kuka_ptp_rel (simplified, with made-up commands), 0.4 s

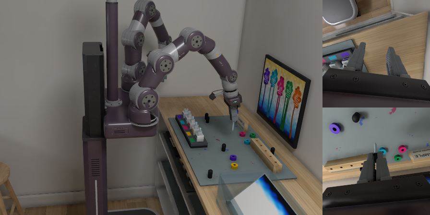R joints -13 26 18 93 -7 29 20, 515 -93 162, 23 -1 -97, 1 100 0, 9. L joints 45 -4 26 119 0 38 -72, 256 387 204, 0 0 -100, 45 89 0, 46. Torso joints 703. Base. Camera -152 -1610 898, 18 90 -40, 98 -18 4

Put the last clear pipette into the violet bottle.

R: PTP_REL {A1 -14.37, A2 -2.04, A3 1.34, A4 1.47, A5 -5.36, A6 0.95, A7 17.81}
R: GRIP(6.0)
L: PTP_REL {A1 -0.04, A2 0.05, A3 0.00, A4 -0.05, A5 -0.02, A6 0.01, A7 0.06}
